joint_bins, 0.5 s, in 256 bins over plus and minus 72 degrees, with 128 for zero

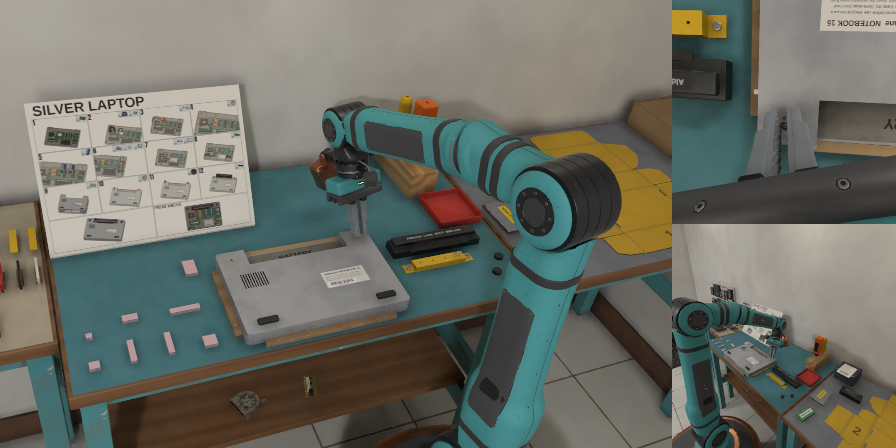R joints -2 -3 116 -2 87 -5, 526 9 55, -34 -4 -94, -13 99 0, 8. Camera -431 733 994, 65 -45 -62, -50 -86 11

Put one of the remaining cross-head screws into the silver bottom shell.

128 128 129 128 126 128 0
